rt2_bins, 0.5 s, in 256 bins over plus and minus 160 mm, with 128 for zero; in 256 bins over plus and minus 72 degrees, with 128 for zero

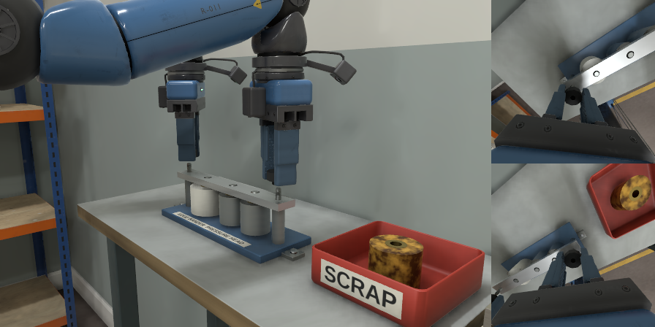R 455 -314 111, 0 0 -100, -45 -89 0, 30. L 480 -92 110, 0 0 -100, -76 -65 0, 30. Base. Camera 30 -657 239, 71 67 -21, 69 -73 -1

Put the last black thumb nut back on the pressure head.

0 128 128 124 128 128 128 255 128 128 125 128 128 128 255 128 128 128
